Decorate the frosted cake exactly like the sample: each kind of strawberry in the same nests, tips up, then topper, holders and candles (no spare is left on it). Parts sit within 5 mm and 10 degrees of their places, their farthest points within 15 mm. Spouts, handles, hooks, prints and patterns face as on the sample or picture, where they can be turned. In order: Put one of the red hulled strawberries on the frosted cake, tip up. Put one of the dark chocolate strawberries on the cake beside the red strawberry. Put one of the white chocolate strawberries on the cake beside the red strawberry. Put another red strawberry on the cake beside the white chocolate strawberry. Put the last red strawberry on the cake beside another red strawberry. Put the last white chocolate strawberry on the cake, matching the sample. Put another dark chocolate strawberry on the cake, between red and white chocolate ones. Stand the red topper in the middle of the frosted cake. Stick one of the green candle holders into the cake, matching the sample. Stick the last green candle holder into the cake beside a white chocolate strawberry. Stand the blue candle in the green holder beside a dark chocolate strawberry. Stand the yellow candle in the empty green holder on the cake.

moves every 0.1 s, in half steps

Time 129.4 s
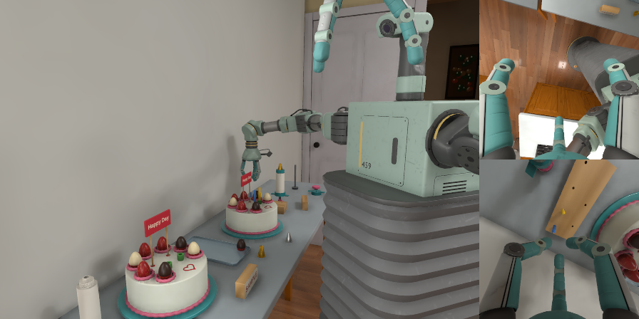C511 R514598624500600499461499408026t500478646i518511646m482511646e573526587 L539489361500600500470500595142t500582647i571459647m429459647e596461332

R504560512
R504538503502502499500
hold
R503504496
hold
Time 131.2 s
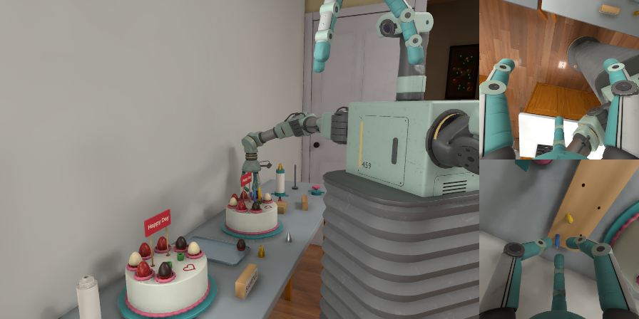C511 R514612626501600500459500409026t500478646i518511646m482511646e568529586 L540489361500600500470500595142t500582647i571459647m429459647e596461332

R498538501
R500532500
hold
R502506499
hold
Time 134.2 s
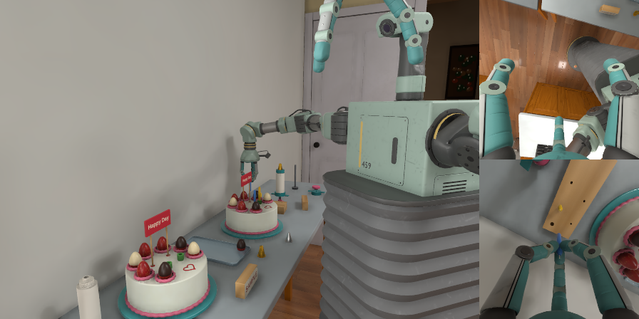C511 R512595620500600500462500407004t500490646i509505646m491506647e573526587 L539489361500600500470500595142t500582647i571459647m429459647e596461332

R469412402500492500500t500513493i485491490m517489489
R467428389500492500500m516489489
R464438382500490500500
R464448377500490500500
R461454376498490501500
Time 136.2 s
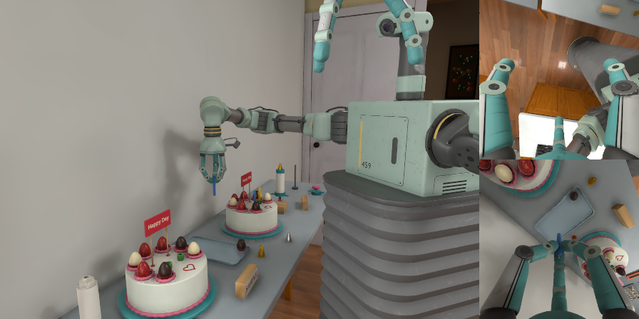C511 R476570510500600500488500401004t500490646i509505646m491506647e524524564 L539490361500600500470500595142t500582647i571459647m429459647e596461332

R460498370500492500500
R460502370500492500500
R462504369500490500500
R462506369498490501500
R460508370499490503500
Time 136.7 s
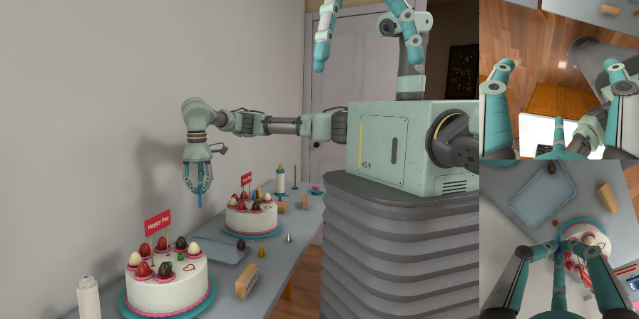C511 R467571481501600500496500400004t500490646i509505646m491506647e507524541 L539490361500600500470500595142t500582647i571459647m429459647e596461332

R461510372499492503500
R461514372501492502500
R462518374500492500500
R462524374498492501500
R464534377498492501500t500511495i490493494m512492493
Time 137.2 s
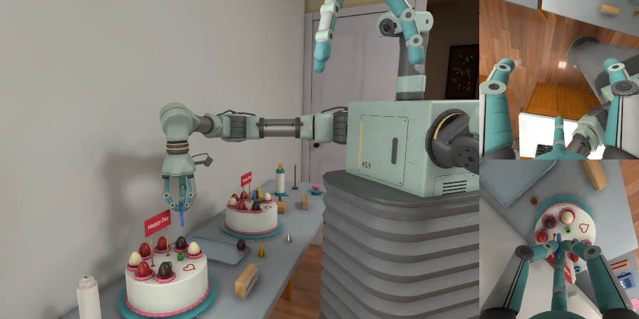C511 R458575453501600500502500400004t500490646i509505646m491506647e497525514 L540490361500600500470500595142t500582647i571459647m429459647e596461332

R465542384498490501500t500512494i488492493m514491492
R472552407t500513493i487491491m515490490
R480552434499494503500i486491490m516489489
R490546467
R499532489t500512494i488493493m514491492
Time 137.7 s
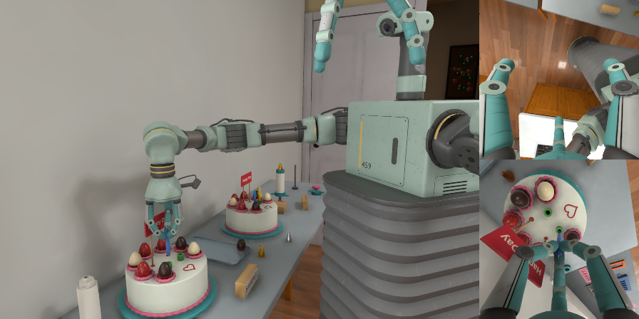C511 R452586436501600500506500400004t500490646i508504646m491506647e495531493 L540490360500600500470500595142t500582647i571459647m429459647e596461332

R501516502t500510495i491494495m511492493
hold
hold
Ri490494494
hold
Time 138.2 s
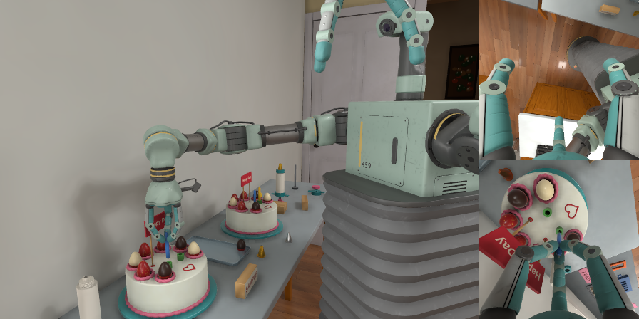C511 R452588436500600500506500400004t500490647i509505646m491506647e495532492 L540490361500600500470500595142t500582647i571459647m429459647e596461332

hold
hold
R504496504500498500500
R504496507
hold
hold
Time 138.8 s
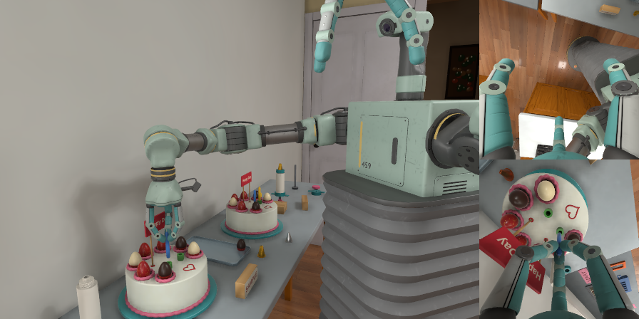C511 R452588436500600500507500400004t500490647i509505646m491506647e495532493 L540490361500600500470500595142t500582647i571459647m429459647e596461332

R504498503
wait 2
R502504499
R503510496
R503512496
R504508498
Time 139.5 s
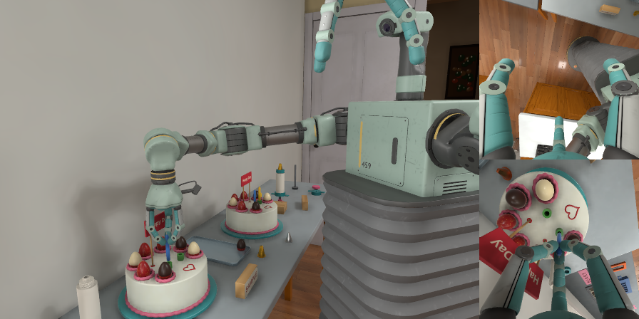C511 R453590436500600500507500400004t500490647i509505646m491506647e495533492 L540490361500600500470500595142t500582647i571459647m429459647e596461332

hold
hold
hold
R504500503
R504502503
R501506502
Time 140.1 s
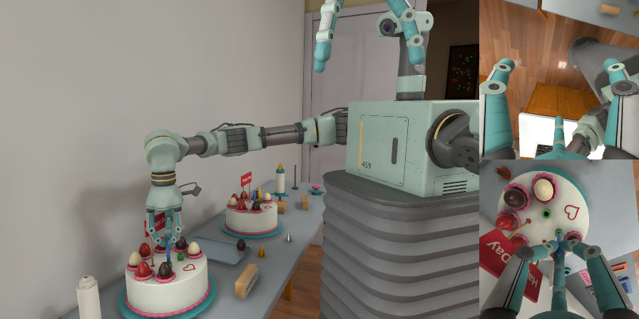C511 R453591436500600500507500400004t500490647i509505646m491506647e495534492 L540490361500600500470500595142t500582647i571459647m429459647e596461332

R498508501
R501512502
R504516503
R504516504
R504518503m512491493
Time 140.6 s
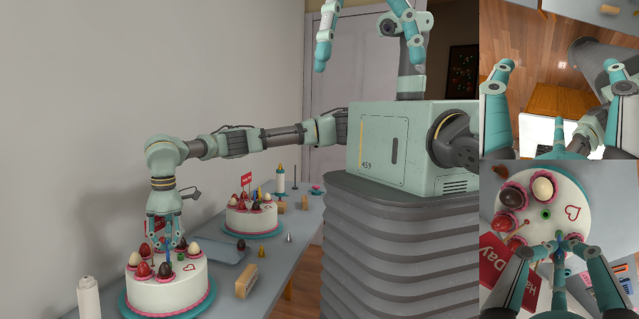C511 R452593436500600500507500400004t500490647i509505646m491506647e496536492 L540490361500600500470500595142t500582647i571459647m429459647e596461332

R504518503t499512494i488493493m514491492
R504518503t499513493i486492492m515490490
Rt499514492i486491491m516489489
R502510504t499514492
Rt499513493
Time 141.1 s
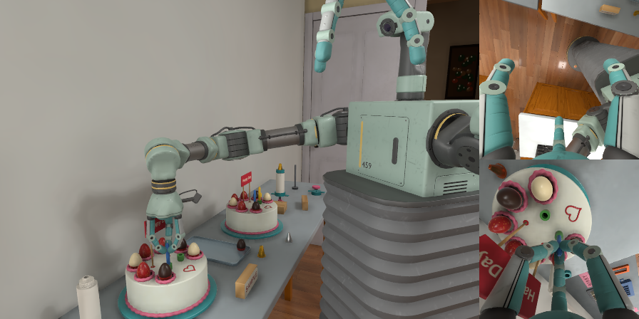C511 R452595436500600500507500400004t500491646i509504646m491506647e496537492 L540490361500600500470500595142t500582647i571459647m429459647e596461332

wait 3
Rt499510495i489494494m512492493
R504500503t500503498i496498498m504497498
R504490503t500499500i501500500m499500500
R504476503t500498500i502501500m498501500
R502460504t500497500i503501500m498502500
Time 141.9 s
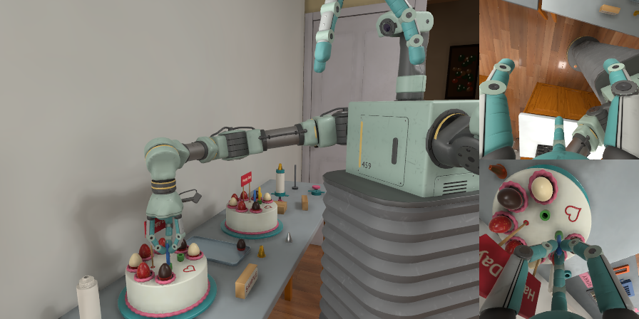C511 R453595436500600500507500400008t500488647i510505646m489507647e496537492 L540490361500600500470500595142t500582647i571459647m429459647e596461332

R502446504t500496499i503502499m497502499
R506436513500502500500t500491500i508505500m493504500
R513432527500506500500
R526428556500508500500
R536432585500510500500
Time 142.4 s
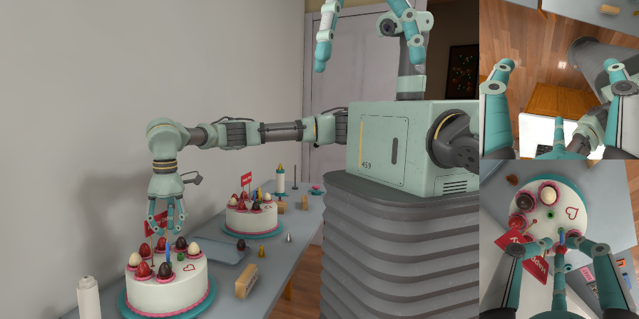C511 R454582439500600500505500400025t500479647i518510646m483511647e495529497 L540490361500600500470500595142t500582647i571459647m429459647e596461332

R544440607500512500500
R549450616500512500500
R551458620499512498500
R551464620499512498500
R551468620501512497500
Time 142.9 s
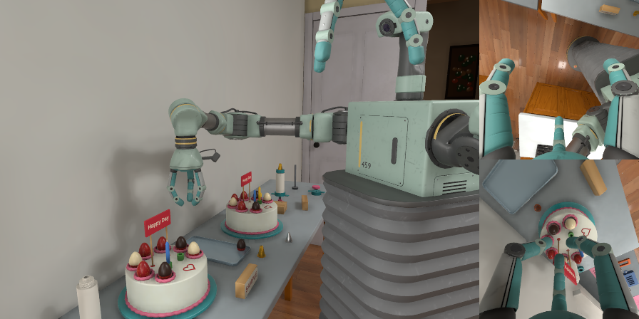C511 R464571464500600499496499400026t500479647i519510646m482511647e499524525 L540489361500600500470500595142t500582647i571459647m429459647e596461332

R553472621502512499500
R553476621502512499500
R552478624500512500500
R552480622499512498500
R552482624499512498500
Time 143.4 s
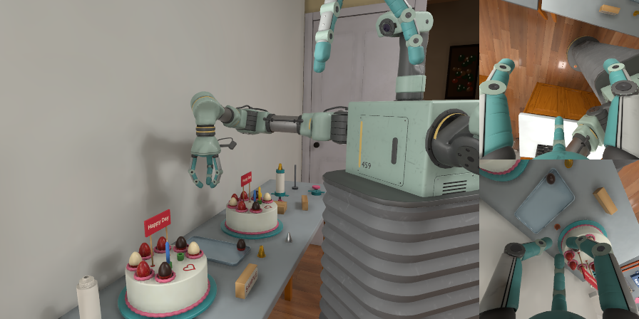C511 R475566491499600500487500401026t500479647i519510646m482511647e512522550 L540490361500600500470500595142t500582647i571459647m429459647e596461332

R553486621502512499500
R554488623502512499500
R553490621502510499500
R552492624502512499500
R552494622500512500500
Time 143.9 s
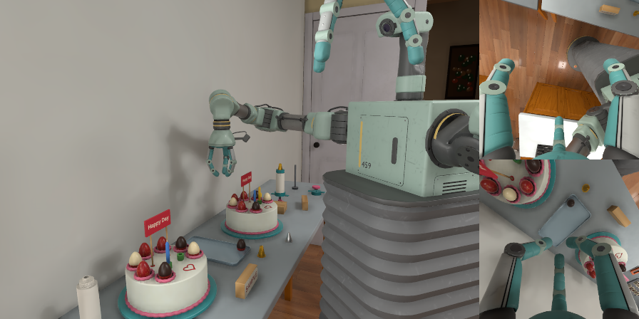C511 R486564518500600500478500402026t500479647i519510646m482511647e531522570 L540489361500600500470500595142t500582647i571459647m429459647e596461332

R552496622500512500500
R553498621500512500500
R553500621502512499500
R553502621502512499500
R553506621502512499500
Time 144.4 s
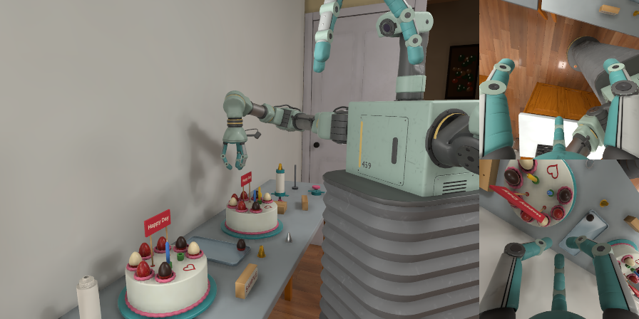C511 R497564546500600500469500405026t500479647i519510646m482511647e554523582 L540489361500600500470500595142t500582647i571459647m429459647e596461332

R553508621502512499500
R553512621502512499500
R553514621500512500500
R552518619501512502500e580504514
R552522619501512502500e569506508
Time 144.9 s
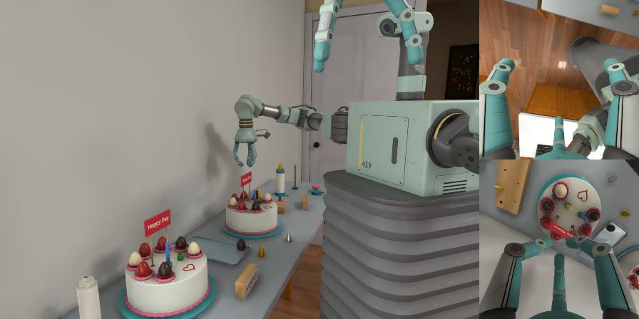C511 R508568573500600499460499408026t500479647i519510646m482511647e575523588 L540489361500600500470500595142t500582647i571459647m429459647e596461332

R552526617503512501500e561508506
R552532617502512499500
R551538616502512499500
R549548612500512500500
R547554608501512502500
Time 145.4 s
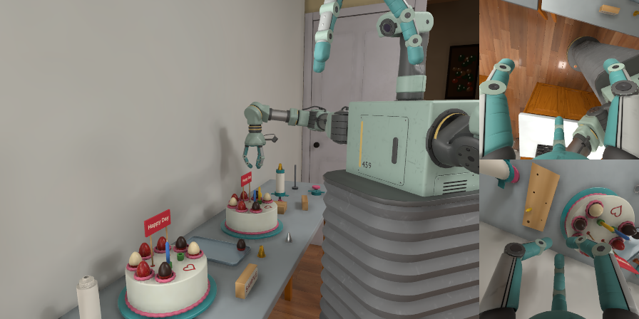C511 R518576599501600499452500412026t500479647i519510646m482511647e587525588 L540489361500600500470500595142t500582647i571459647m429459647e596461332

R546566602501512502500e520522499
R542576593503512501500e506532499
R537590580502512499500
R529598564502510499500
R520594541502510499500
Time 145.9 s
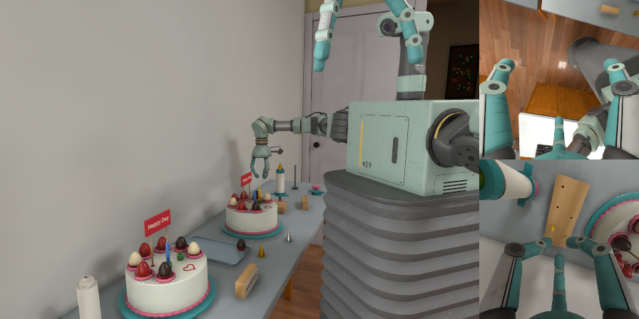C511 R527594619501600499444500417026t500479647i519510646m482511647e589531588 L540489361500600500470500595142t500582647i571459647m429459647e596461332

R512582523503508501500
R506556508
R503536501501502502500e496522497
R504514498
R504504498
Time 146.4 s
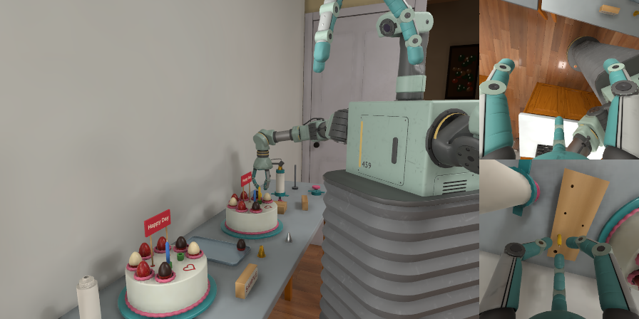C511 R528608622500600500441500419026t500479647i519510646m482511647e588536588 L539490361500600500470500595142t500582647i571459647m429459647e596461332

hold
hold
R502496499
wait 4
R502496495
hold
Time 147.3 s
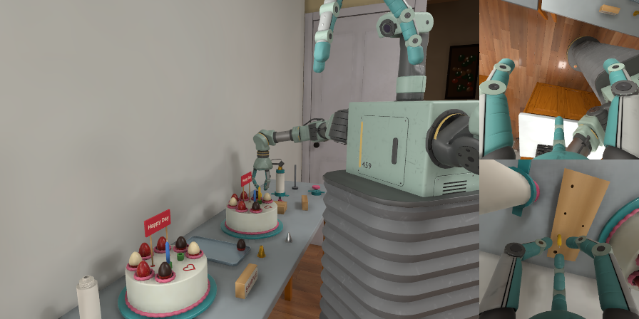C511 R528608622500600500441500419026t500479647i519510646m482511647e588536588 L539490361500600500470500595142t500582647i571459647m429459647e596461332

hold
hold
R496500497
R490504498
R488516499
R491526500
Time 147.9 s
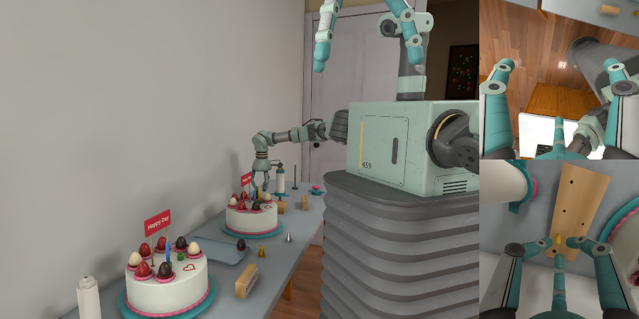C511 R526610622500600500441500419026t500479647i519510646m482511647e587537588 L540489361500600500470500595142t500582647i571459647m429459647e596461332

R497536499
R499538498
R504534498
R501524497
R504512498
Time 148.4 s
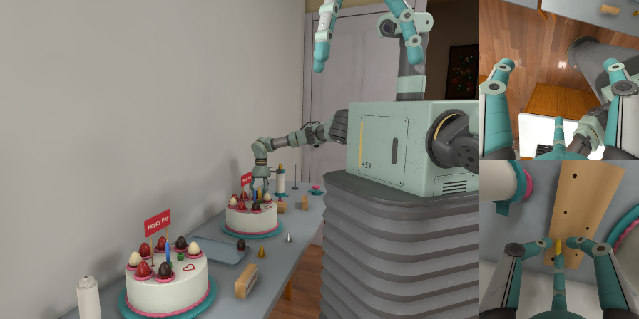C511 R525617622500600500441500419026t500479647i519510646m482511647e584539587 L540489361500600500470500595142t500582647i571459647m429459647e596461332

hold
hold
hold
Rt500504500i497499500m504497499
Rt500505500i496498500m505497499
R502498499t500505500m505497500
